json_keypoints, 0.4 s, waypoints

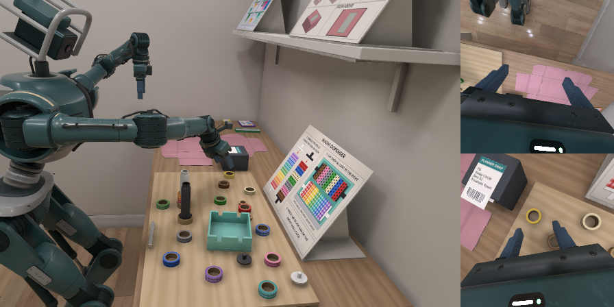R 612 69 90, 44 37 -82, 64 -77 -1, 60. L 288 331 293, 0 0 -100, 0 100 0, 110. Base. Camera 414 -1104 581, 17 92 -36, 99 -16 7
{"right": {"points": [558.9, 24.5, 188.1, 586.3, 99.9, 90.3, 637.2, 38.2, 89.7]}, "left": {"points": [287.9, 330.6, 413.3, 288.1, 395.9, 293.5, 288.2, 265.9, 293.1]}, "base": [0.0, 0.0, 0.000]}

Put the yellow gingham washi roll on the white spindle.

{"right": {"points": [594.8, 58.6, 152.5, 616.0, 136.6, 55.3, 672.8, 80.4, 55.4]}, "left": {"points": [287.9, 330.7, 413.2, 288.1, 396.0, 293.4, 288.1, 266.0, 293.1]}, "base": [-0.2, -0.1, 0.000]}
